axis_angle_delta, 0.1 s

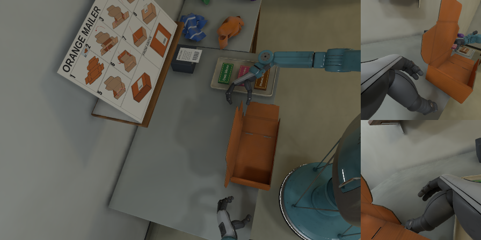R 535 -232 823, -11 90 -42, 99 11 -1, 60, tips 15 9 125, 21 84 125, 4 84 126. L 445 226 878, -39 -64 -67, -86 51 2, 69, tips 15 -5 125, 21 -89 126, 4 -89 125. Base. Camera 437 335 1906, 28 -35 -89, -94 -28 -18

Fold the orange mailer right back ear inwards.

right position: 2.7 2.1 -0.6; rotation: -0.04 -0.02 -1.00 5.7; thumb: 0.0 0.0 0.0; index: 0.0 0.0 0.0; middle: -0.1 0.0 0.0
left position: -0.8 -0.3 0.7; rotation: 0.38 -0.42 -0.82 14.0; thumb: 0.0 0.1 0.0; index: 0.0 0.0 0.0; middle: 0.0 0.0 0.0
base: 0.0 0.0 0.0
